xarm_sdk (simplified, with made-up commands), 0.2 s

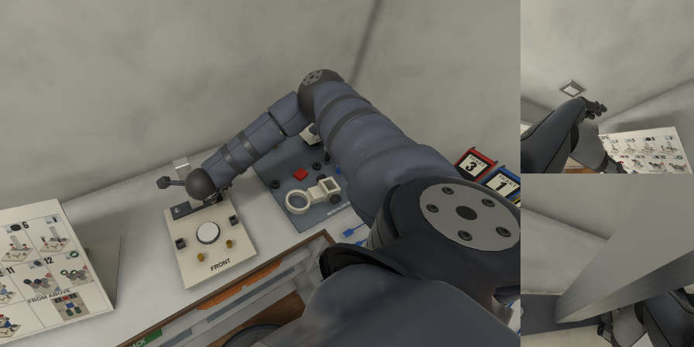R 517 -214 31, -1 0 -100, 72 -69 -1, 3, tips 17 33 107, 19 57 108, 6 44 64, -10 42 57, -22 42 52. L 550 200 443, 0 0 -100, -100 0 0, 96, tips 15 12 123, 21 -106 124, 4 -106 125, -13 -107 122, -28 -104 102. Base. Head -40 50. Camera 109 -49 644, 49 -41 -77, -64 -76 0
right.set_servo_cartesian([517.3, -213.9, 31.5, -179.7, 0.2, 46.4])
right.set_gripper_position(26)
right.move_thumb(17.1, 32.9, 107.1)
right.move_index(18.6, 57.3, 108.2)
right.move_middle(6.3, 44.4, 64.3)
right.move_ring(-10.2, 42.0, 57.4)
right.move_little(-21.8, 41.6, 52.4)
left.set_servo_cartesian([550.3, 200.3, 443.1, 179.9, 0.0, -90.0])
left.set_gripper_position(850)
left.move_thumb(15.1, 12.0, 123.1)
left.move_index(21.1, -105.7, 124.2)
left.move_middle(4.0, -106.2, 125.3)
left.move_ring(-12.5, -106.9, 121.6)
left.move_little(-28.1, -104.4, 102.2)
base.move(0.0, 0.0, 0.0)
head.move(-40.1, 50.4)

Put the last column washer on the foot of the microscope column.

right.set_servo_cartesian([517.3, -213.6, 27.3, -179.7, 0.2, 46.4])
right.set_gripper_position(0)
right.move_thumb(16.3, 36.2, 105.5)
right.move_index(19.6, 51.7, 105.3)
right.move_middle(6.3, 44.5, 64.3)
right.move_ring(-10.6, 41.4, 58.0)
right.move_little(-21.2, 40.7, 53.1)
left.set_servo_cartesian([550.1, 200.0, 443.3, 180.0, 0.0, -90.0])
base.move(0.1, 0.0, 0.0)
head.move(-40.1, 50.2)
